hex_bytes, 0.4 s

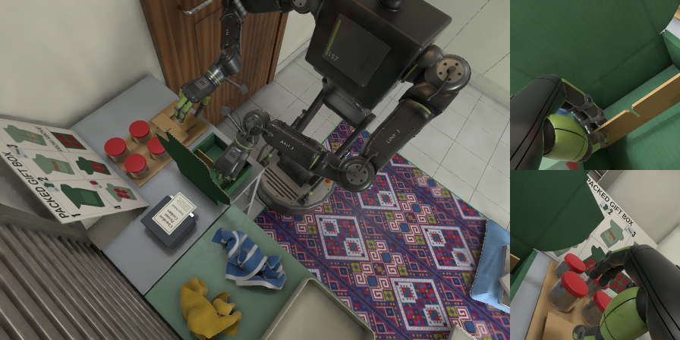R -152 737 509, -41 85 -33, -60 -52 -61, 58, tips 15 11 125, 23 85 126, 6 83 126, -10 40 66, -22 39 59. L -23 784 325, -3 100 -5, 65 6 76, 0, tips 15 -40 124, 24 -53 125, 7 -53 125, -10 -42 56, -22 -42 51. Base. Camera 872, 9 91 40, 100 -10 0

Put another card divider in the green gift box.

5E18638E0B9D86C7755E38008008008008008008008008008008008008008008008038158F9800800800FFF800800800800800800800800800800800800800800800800800800
